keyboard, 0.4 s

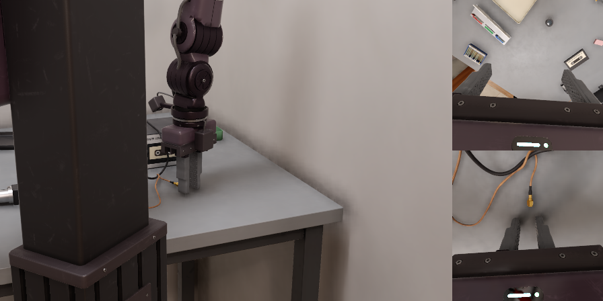R -63 450 1158, -1 100 -1, 58 1 82, 24. L -706 123 1006, 0 100 0, 48 0 88, 110. Base. Camera 1265, 1 31 95, 100 -2 0

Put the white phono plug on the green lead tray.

R> d1 r7
